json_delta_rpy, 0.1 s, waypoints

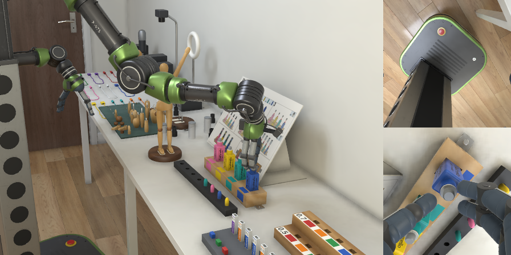R 416 -700 124, 0 1 -100, -89 -45 0, 21, tips 0 -19 145, 12 19 146, -12 18 147. L 235 159 102, 0 0 -100, 57 -82 0, 126, tips 0 75 145, 12 -74 147, -12 -74 147. Base. Camera -507 -1597 697, 57 74 -34, 79 -61 1

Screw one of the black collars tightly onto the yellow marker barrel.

{"right": {"position": {"x": -0.3, "y": -0.7, "z": 11.6}, "rotation": {"roll": 0.1, "pitch": 0.2, "yaw": 0.0}, "grip": 0.28, "thumb": {"thumb_x": 0.0, "thumb_y": -8.5, "thumb_z": 0.0}, "index": {"index_x": 0.0, "index_y": 7.0, "index_z": -0.1}, "middle": {"middle_x": 0.0, "middle_y": 7.6, "middle_z": -0.1}}, "left": {"position": {"x": 0.2, "y": 0.2, "z": 0.3}, "rotation": {"roll": 0.0, "pitch": -0.1, "yaw": 0.0}}, "base": {"forward": 0.3, "left": 0.9, "turn_left": 0.0}}
